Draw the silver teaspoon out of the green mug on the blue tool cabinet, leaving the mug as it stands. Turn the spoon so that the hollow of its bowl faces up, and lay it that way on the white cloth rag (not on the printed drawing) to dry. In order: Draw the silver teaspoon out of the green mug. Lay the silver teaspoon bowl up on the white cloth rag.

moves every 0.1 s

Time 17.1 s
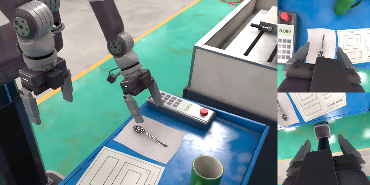C536 R447610379499600500444500417094e399505396 L510638412539587469438500422094e455534456

L493490506
hold
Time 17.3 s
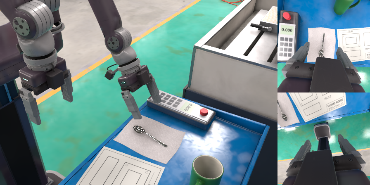C536 R448610379499600500444500417094e399505396 L509637413539587469438500422094e453531457

hold
hold
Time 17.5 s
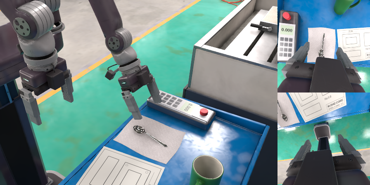C536 R448610379499600500444500417094e399506396 L509637413539587469438500422094e453531457

hold
hold
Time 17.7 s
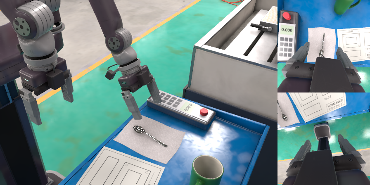C536 R448610379499600500444500417094e399505396 L509637413538587469438500422094e453531457

hold
hold
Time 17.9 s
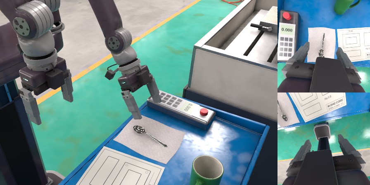C536 R448610379500600500444500417094e399505396 L509637413539587469438500422094e453531457

hold
hold
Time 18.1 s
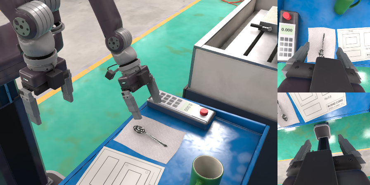C536 R448610379499600500444500417094e399505396 L509637413538587469438500422094e453531457

hold
hold
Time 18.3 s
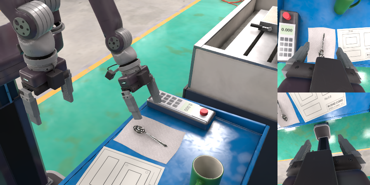C536 R448610379499600500444500417094e399505396 L509637413538587469438500422094e453531457

hold
hold
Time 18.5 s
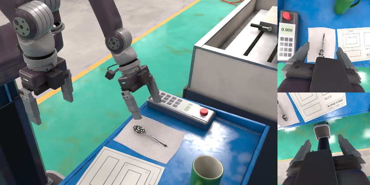C536 R448610379499600500444500417094e399505396 L509637413538587469438500422094e453531457

done
